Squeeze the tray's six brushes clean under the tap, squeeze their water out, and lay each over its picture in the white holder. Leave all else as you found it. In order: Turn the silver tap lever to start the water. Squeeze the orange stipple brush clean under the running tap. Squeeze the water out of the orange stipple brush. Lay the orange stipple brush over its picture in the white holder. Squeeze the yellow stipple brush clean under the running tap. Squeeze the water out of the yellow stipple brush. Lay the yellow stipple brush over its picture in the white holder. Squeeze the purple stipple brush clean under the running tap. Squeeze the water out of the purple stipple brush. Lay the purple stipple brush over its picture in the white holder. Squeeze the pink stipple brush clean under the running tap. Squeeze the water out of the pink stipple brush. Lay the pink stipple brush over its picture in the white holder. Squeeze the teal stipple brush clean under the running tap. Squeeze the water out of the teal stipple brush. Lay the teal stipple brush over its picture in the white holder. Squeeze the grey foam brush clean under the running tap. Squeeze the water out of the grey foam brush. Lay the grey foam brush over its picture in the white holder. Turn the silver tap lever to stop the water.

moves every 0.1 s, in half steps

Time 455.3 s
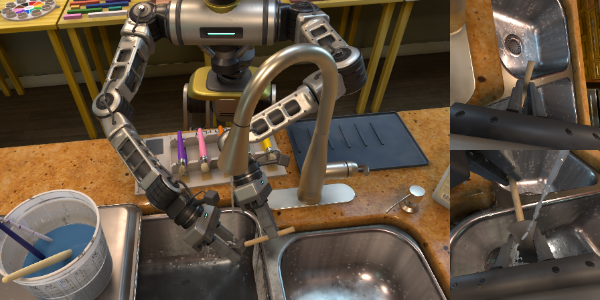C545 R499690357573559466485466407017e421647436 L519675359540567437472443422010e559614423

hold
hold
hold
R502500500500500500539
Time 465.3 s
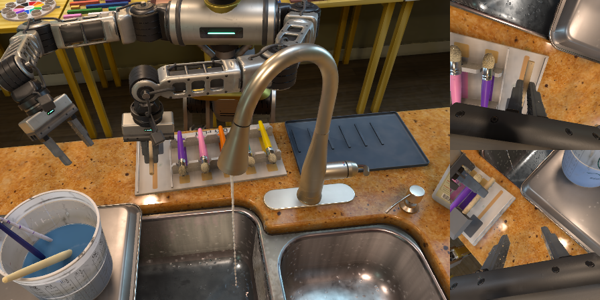C545 R408652402544587476451500413059e365620483 L447663405489599497402488485010e523613427

hold
hold
hold
L500520500
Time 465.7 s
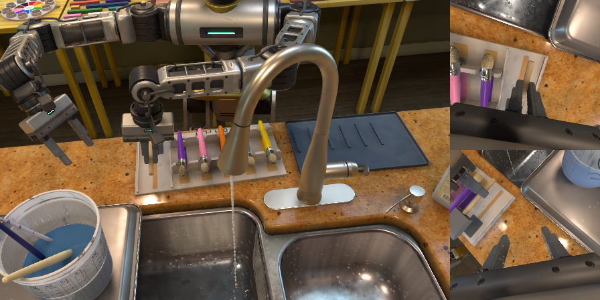C545 R408652402544587476451500413059e365620483 L447663405488599497402488485010e523613427

L500540500
L500548500
L500542500498500500500
L500532500
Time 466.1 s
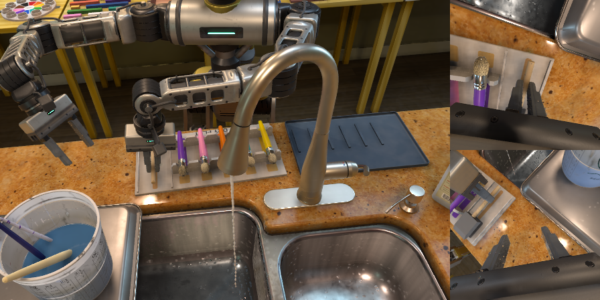C545 R408652401544587476451500413059e365620483 L447672405488599497402488485010e523618426

L500522500500500500511
L500512500
hold
hold
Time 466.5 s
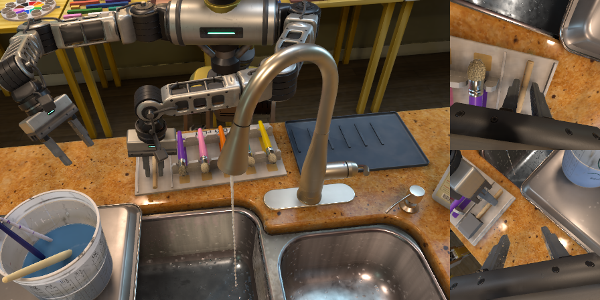C545 R408652401544587476451500413059e365620483 L447675405488599497402488485021e523620426

hold
hold
hold
hold
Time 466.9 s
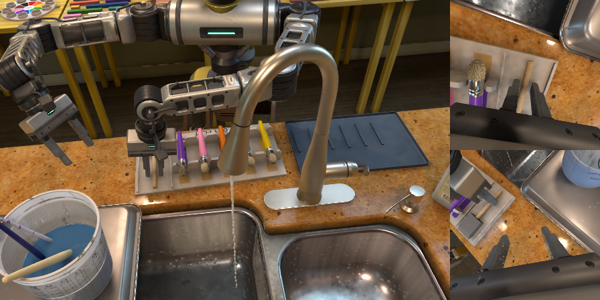C545 R408652401544587476451500413059e365620483 L447675405488599497402488485021e523620426

L500466500e502476502
L502430500e504456503
L521402503496502501500
L545396506492502499500
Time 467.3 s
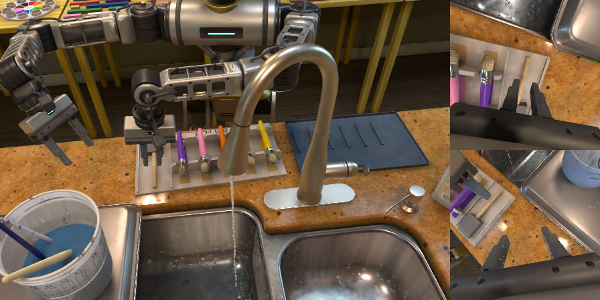C545 R408652402544587476451500413059e365620483 L449662406488599495402488485021e525612426

L582418509486502498500
L613450513481504496519e617460488
L629468515479506497500e633468496
L633474516479506497500e632476508
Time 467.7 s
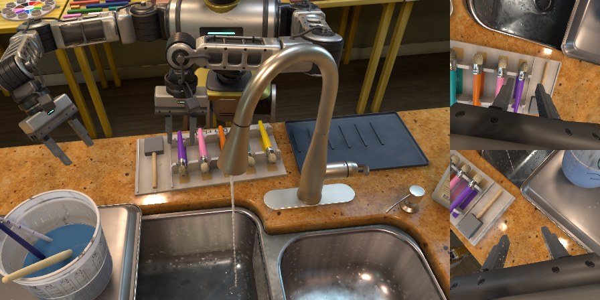C545 R408652401544587476451500413059e365620483 L470648408489598483401487490040e548603424

L633476516481506496500
L633474516481506494500
L632474519481506494500
L632476519483504494500
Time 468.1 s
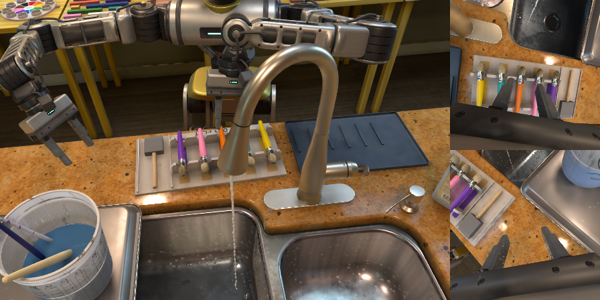C545 R408652401544587476451500413059e365620483 L499643412490594468401488496040e576601431

L633476514485504496500e624504570
L633476512485506496500
L634476506485506494500
L635480498485506494500
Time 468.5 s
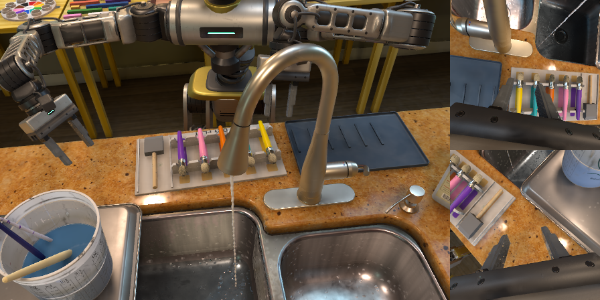C545 R408652402544587476451500413059e365620483 L527637415492590457400491501040e601604448

L633482486485506494500
L631488472487506494500
L618496446489506493500
L600504420489506495500
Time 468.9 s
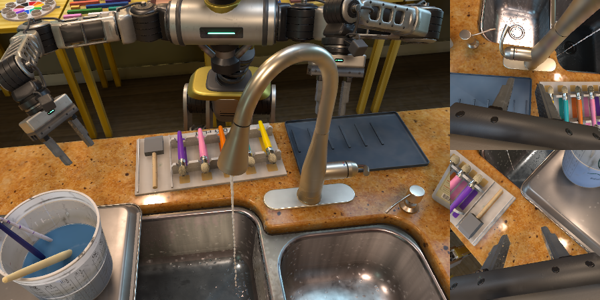C545 R408652402544587476451500413059e365620483 L555634409493586449400495506040e617614470

L571514398489506495500
L543522387489504493500e491500477
L521522402493504495500
L511516430496502497500
